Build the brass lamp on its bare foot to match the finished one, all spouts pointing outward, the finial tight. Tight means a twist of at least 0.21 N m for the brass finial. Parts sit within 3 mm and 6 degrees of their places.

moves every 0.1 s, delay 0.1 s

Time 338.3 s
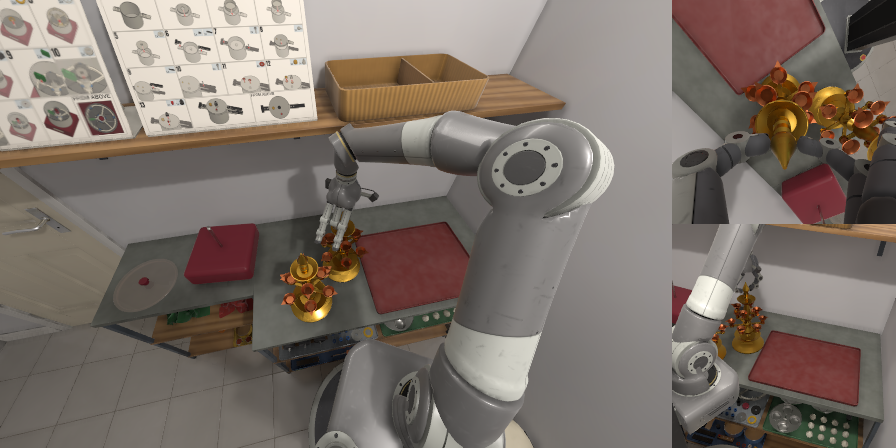C551 R509648375498600497457496410032t500471658i530622659m500526660r470622659e563542302 E518550

R500500499500503500500
R500499499500506500500t500501500m500495500
R500500500500511500500t500501498m500497498
R500500500500519500500t500504497i500499501m500493496r500499501
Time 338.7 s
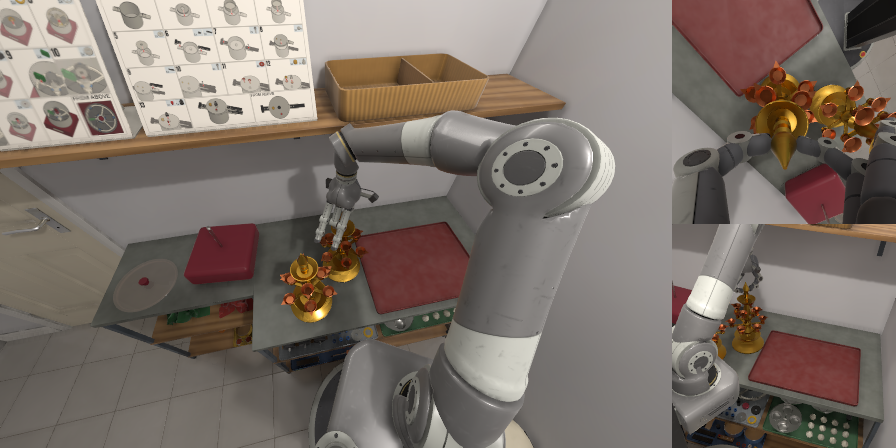C551 R509648375498600497450496413028t500473659i530622659m500524661r470622659e562541302 E518550

R500500500500529500500t500507496i500495504m500489494r500495504
R500500500500539500500t500508496i500492507m500488494r500492507
R500499500500546500500t500508497i500491507m500488495r500491507
R500499501500549500500i500492506r500492506
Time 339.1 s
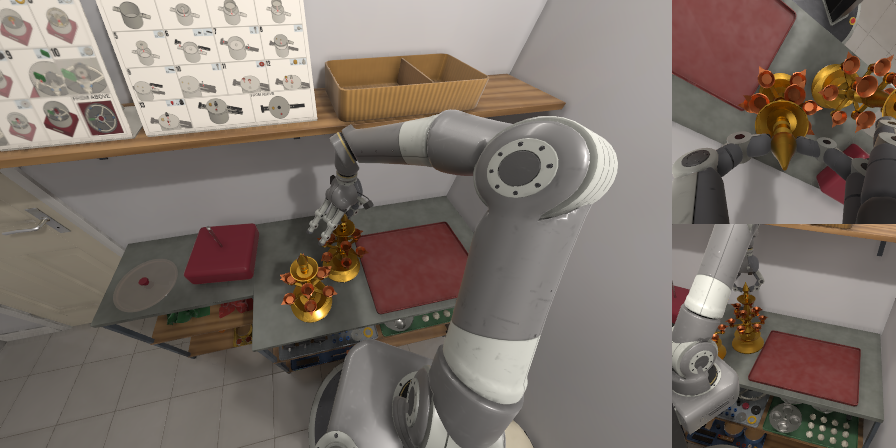C551 R508648375497600498415496448026t500474657i530616664m500523659r470616664e558539299 E518550

R500499501500551500500i500493505r500493505
R500499501500551500500
R500499501500550500500
R500499501500550500500
